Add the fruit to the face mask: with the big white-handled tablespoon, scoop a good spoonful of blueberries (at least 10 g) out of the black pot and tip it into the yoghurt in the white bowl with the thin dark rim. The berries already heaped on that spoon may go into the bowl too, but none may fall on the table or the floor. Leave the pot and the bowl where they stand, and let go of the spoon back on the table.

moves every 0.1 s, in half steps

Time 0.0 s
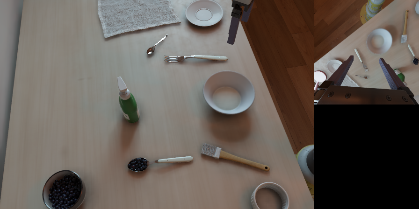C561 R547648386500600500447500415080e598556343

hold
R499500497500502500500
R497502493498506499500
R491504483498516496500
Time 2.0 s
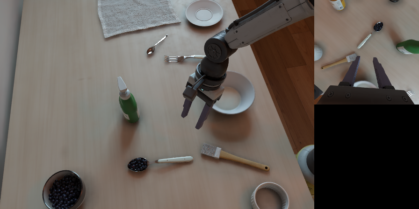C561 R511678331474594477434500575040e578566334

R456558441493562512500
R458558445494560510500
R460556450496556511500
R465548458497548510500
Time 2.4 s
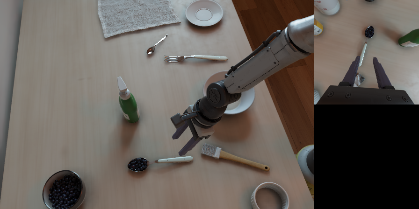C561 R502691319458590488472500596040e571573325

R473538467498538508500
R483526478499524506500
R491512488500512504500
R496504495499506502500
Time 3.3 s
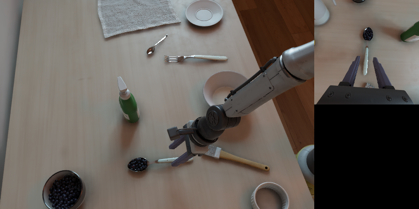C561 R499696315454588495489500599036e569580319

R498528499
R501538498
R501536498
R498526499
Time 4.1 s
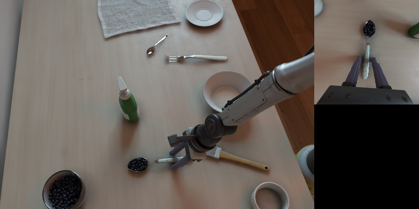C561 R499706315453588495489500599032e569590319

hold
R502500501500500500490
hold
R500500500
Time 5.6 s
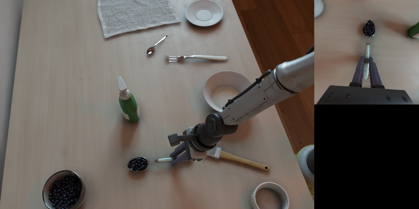C561 R499704315453588495489500599014e570589319

R498474499500500504500
R500476500
R500480500
R500486500499500502500
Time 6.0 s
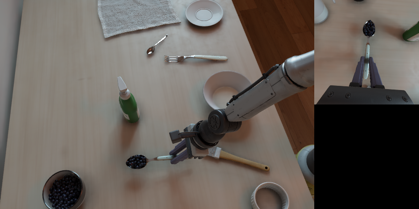C561 R499700315451587495489500599014e572585319

R500494500
hold
hold
R501500503
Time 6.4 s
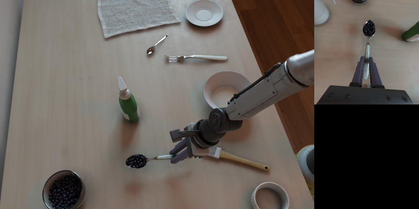C561 R499698315451587495489500599014e573585319

R502498504
R508492510502498501500
R518488517502496501500
R527484528499492502500
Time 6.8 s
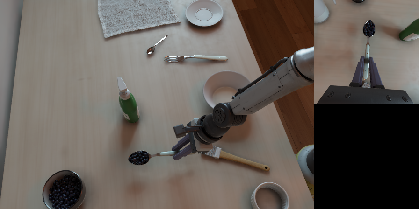C561 R502696318450587494487500599014e575584320

R537480536500490500500
R545476546500488500500
R553474552500486500500
R557476557500486500500
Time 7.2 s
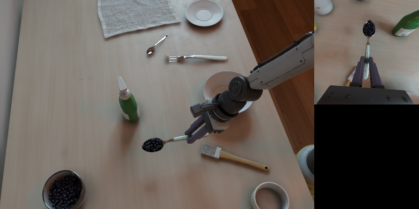C561 R512691328450586489477500597014e587580327

R557480560500486500500
R559484561500484500500
R562486560500484500500
R561490562501486498500
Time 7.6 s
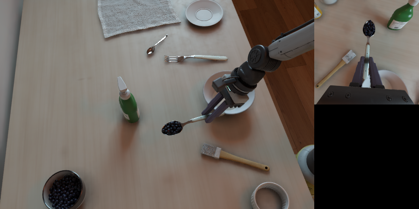C561 R526687342452586483466500594014e597578333

R561494562501486498500
R561498562500484500500
R561500562500484500500
R561500562500484500500
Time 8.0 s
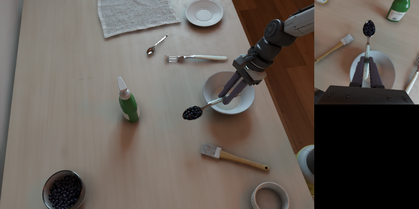C561 R540687356454586477455500589014e603577339

R561500562500484500500
R561500562500484500500
R559500561501486498500
R557500560502486497500
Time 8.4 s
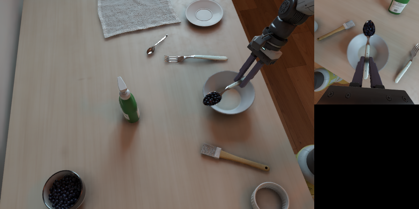C561 R553687370458586471444500583014e607578347

R555500556505486496500
R548496548508490491500
R542492539511492486500
R532490528514494480500
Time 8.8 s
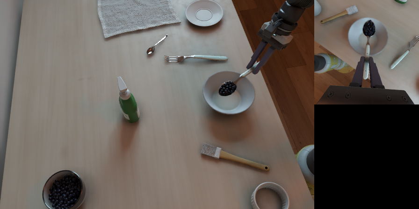C561 R563686379465590473438500579014e609577352

R524488522519496476500
R516484516521498473500
R511482509521500473500e493482468
R505480503522500471500e493486465
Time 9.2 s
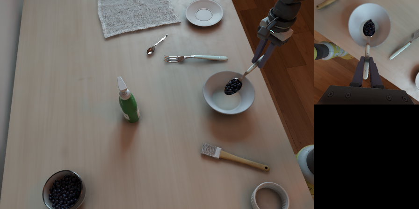C561 R567682383487599489437500578014e608572346

R500476500524500472500
R497474498524500472500
R496476495522500471500
R492476493521500473500
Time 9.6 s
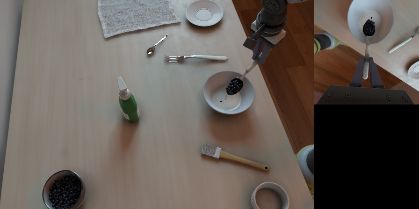C561 R566676382509599507436500577014e605570340

R489478491520502475500
R489480491521502477500
R491484492517500480500
R492488493511500486500
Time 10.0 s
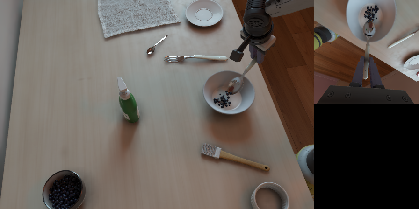C561 R564672380526594521437500577014e599570337

R493494496508500491500
R497498498
R498498499502500497500
hold
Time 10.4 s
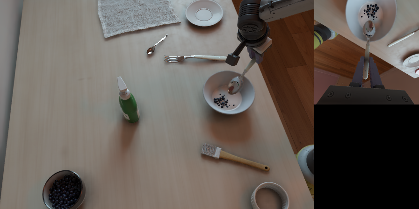C561 R563671380529593524437500578014e597570336

R501500498
hold
hold
hold
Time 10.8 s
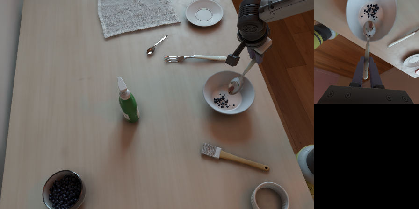C561 R563672379529593524437500578014e597570336

hold
hold
hold
hold
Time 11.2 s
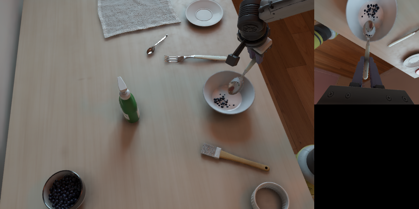C561 R563672379529593524437500578014e597570336

hold
hold
hold
hold
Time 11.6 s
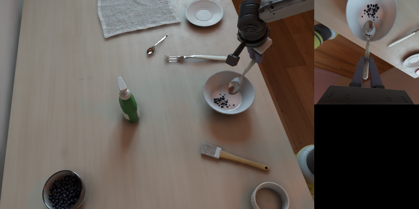C561 R563672379529593524437500577014e597570336

hold
hold
hold
hold
